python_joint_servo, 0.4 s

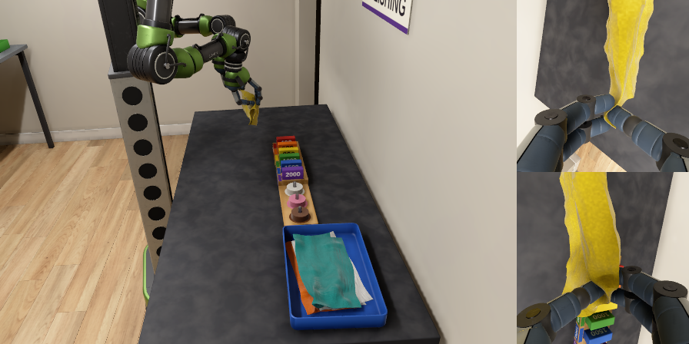R joints -40 -29 124 7 -101 35, 283 -81 196, 50 9 -86, 86 7 51, 0, tips 0 -5 141, 12 7 144, -12 9 145. L joints -39 -31 126 9 -100 42, 274 99 201, 51 -2 -86, -86 -7 -51, 0, tips 0 13 143, 12 2 145, -12 1 143. Torso joints 837. Base. Camera 2 -1469 737, 17 85 -50, 97 -23 -5
right.servo_j([-0.696, -0.503, 2.159, 0.123, -1.770, 0.604])
right.gripper.move(0.000)
right.move_thumb(0.000, -0.005, 0.141)
right.move_index(0.012, 0.007, 0.144)
right.move_middle(-0.012, 0.009, 0.145)
left.servo_j([-0.677, -0.550, 2.200, 0.150, -1.737, 0.738])
left.gripper.move(0.000)
left.move_thumb(0.000, 0.013, 0.143)
left.move_index(0.012, 0.002, 0.145)
left.move_middle(-0.012, 0.001, 0.143)
torso.move(0.837)
base.move(0.000, 0.000, 0.000)

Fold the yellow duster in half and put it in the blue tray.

right.servo_j([-0.394, -0.602, 2.216, 0.062, -1.761, 0.218])
right.move_thumb(0.000, 0.013, 0.131)
right.move_index(0.012, -0.009, 0.136)
right.move_middle(-0.012, -0.010, 0.136)
left.servo_j([-0.960, -0.443, 2.145, 0.169, -1.721, 1.100])
left.move_thumb(0.000, -0.008, 0.131)
left.move_index(0.012, 0.020, 0.133)
left.move_middle(-0.012, 0.015, 0.135)
